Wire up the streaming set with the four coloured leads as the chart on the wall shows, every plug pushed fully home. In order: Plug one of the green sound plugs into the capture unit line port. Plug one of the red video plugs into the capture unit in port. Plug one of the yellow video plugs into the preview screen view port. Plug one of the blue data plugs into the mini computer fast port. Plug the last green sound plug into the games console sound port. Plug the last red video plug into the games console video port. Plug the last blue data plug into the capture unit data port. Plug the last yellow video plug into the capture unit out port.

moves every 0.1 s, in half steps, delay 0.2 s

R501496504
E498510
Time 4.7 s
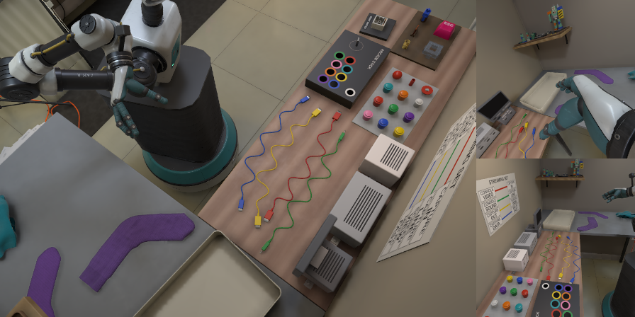C565 R430671360566557452447490416096t515488623i521606624m504606625r487607622l472604602e337663391

E494532
R500498503 E489555
E488565
E490551
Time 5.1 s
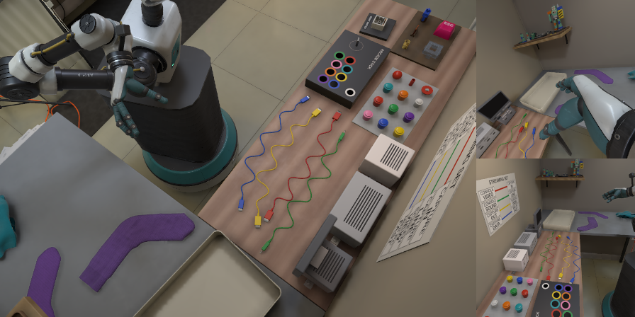C565 R430671360566557452447490416096t515488623i521606624m504606625r487607622l472604602e337663391

hold
hold
hold
hold
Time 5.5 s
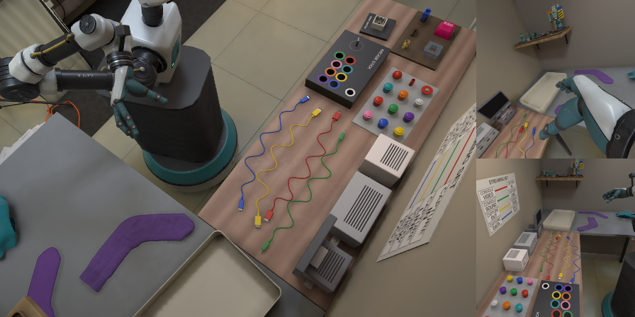C565 R430671360566557452447490416096t515488623i521606624m504606625r487607622l472604602e337663391

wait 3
R503496503
R506496503501498499500
R511496503503498497500
R520496504506496495500
R528496504509496492500
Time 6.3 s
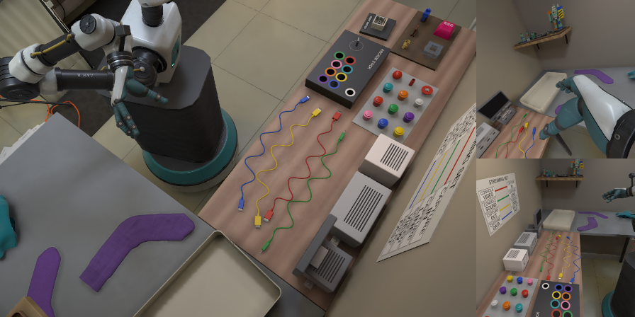C565 R431671360567557453447491415096t515488623i521606624m504606625r487607622l472604602e337663390

R537496505512494489500
R542496505516492488500
R549498504518490487500
R555498504521490484500
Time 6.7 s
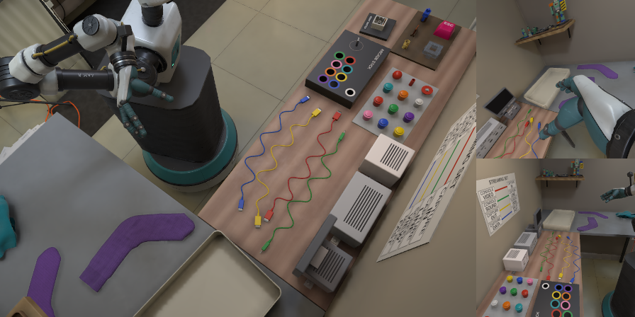C565 R436670360571556458450500414096t515488623i521606624m504606625r487607622l472604602e341660388

R561500504525492483500
R568500506531492480500
R572502505534494478500
R578504502538494476500
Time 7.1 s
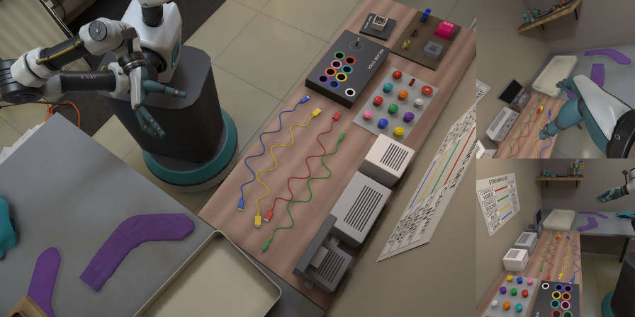C565 R448671361579554471456518412096t515488623i521606624m504606625r487607622l472604602e347655381

R582508501541496477500
R585510501545500475500
R587514497549504474500
R588518493554506473500
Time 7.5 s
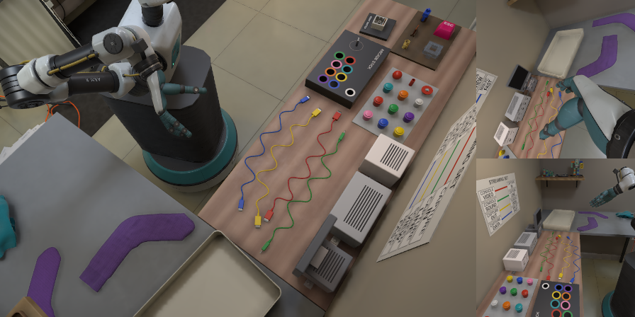C565 R461672361587548485463543418096t515488623i521606624m504606625r487607622l472604602e355653375

R590522489559510473500
R591526485564514472500
R594530479567518472500
R595536471571522471500
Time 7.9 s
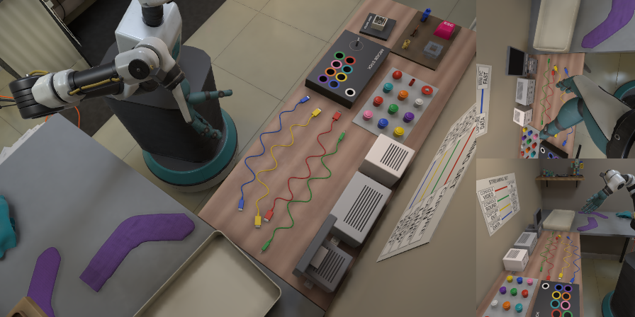C565 R481676359594533497471578445096t515488623i521606624m504606625r487607622l472604602e370652363

R595540462575526470500
R594544452580532466500
R591548439584538465500
R586548428587542462500
